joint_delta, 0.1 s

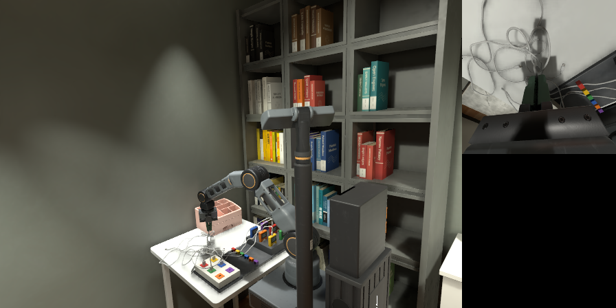R joints -9 36 83 -4 57 43, 591 69 126, 7 -5 -100, -54 -84 0, 3. Torso joints 400. Base. Camera -495 832 762, 74 -65 -18, -67 -74 -6

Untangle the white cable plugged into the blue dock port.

R479531462490519705497 B500500500
